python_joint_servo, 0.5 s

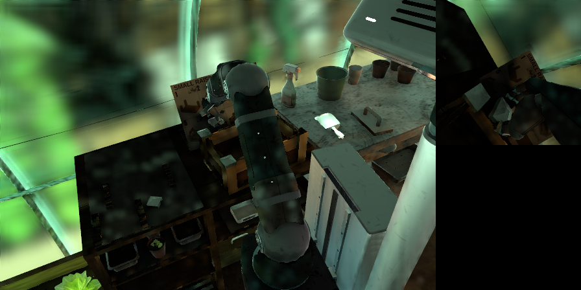R joints 87 34 89 18 -22, 92 -656 198, -22 -8 -97, 35 -94 0, 40, tips 16 19 124, 24 73 125, 6 74 125. Torso joints 679. Base. Camera 230 407 908, -10 -78 -62, -98 20 -10
arm.servo_j([1.524, 0.586, 1.554, 0.318, -0.388])
arm.gripper.move(0.040)
arm.move_thumb(0.016, 0.019, 0.124)
arm.move_index(0.024, 0.073, 0.125)
arm.move_middle(0.006, 0.074, 0.125)
torso.move(0.679)
base.move(0.000, 0.000, 0.000)

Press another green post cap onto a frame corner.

arm.servo_j([1.609, 0.593, 1.543, 0.319, -0.389])
arm.gripper.move(0.025)
arm.move_thumb(0.018, 0.061, 0.109)
arm.move_index(0.022, 0.051, 0.119)
arm.move_middle(0.005, 0.053, 0.117)
